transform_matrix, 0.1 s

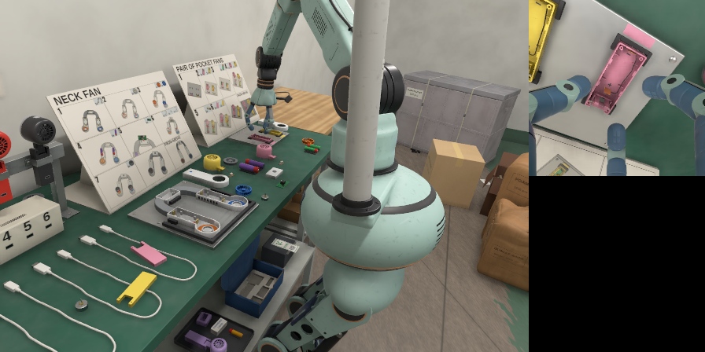R 417 -337 862, 0 2 -100, -5 100 2, 51, tips 0 -34 147, 28 17 147, -29 16 147. Base. Camera -218 847 1315, 41 -80 -44, -87 -49 8
matrix: -0.999 -0.052 0.004 0.417 -0.052 0.998 0.023 -0.337 -0.005 0.023 -1.000 0.862; gripper: 0.051; thumb: 0.000 -0.034 0.147; index: 0.028 0.017 0.147; middle: -0.029 0.016 0.147
base: 0.000 0.000 0.000

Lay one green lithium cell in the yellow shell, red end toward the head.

matrix: -0.999 -0.051 0.003 0.418 -0.051 0.999 -0.003 -0.336 -0.003 -0.003 -1.000 0.866; middle: -0.030 0.016 0.147
